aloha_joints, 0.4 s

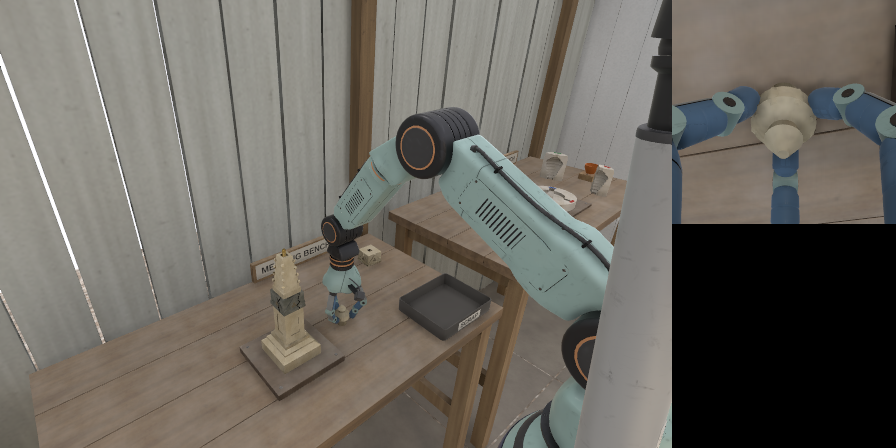R joints 0 48 88 0 37 -48, 542 6 34, -1 0 -100, 67 74 0, 34, tips 0 -25 146, 21 13 146, -21 14 146. Torso joints 287. Base. Camera -88 518 720, 70 -55 -46, -62 -79 0
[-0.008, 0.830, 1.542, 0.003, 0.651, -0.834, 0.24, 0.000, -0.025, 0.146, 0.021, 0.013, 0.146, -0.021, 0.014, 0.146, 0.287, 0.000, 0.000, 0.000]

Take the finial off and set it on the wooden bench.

[-0.009, 0.825, 1.548, 0.001, 0.647, -0.821, 0.39, 0.000, -0.040, 0.146, 0.034, 0.020, 0.146, -0.034, 0.020, 0.146, 0.287, 0.000, 0.000, 0.000]
